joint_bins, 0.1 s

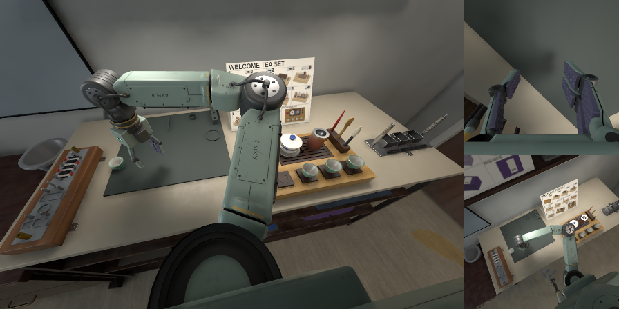R joints 30 107 -82 110 -71 91 31, 626 206 104, -1 0 -100, 77 -64 -1, 66. Torso joints 603. Base. Head -11 50. Camera 232 -15 528, 63 -12 -77, -19 -98 0

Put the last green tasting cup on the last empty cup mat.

114 128 124 115 127 128 128 141 128 128 128 128 128 128
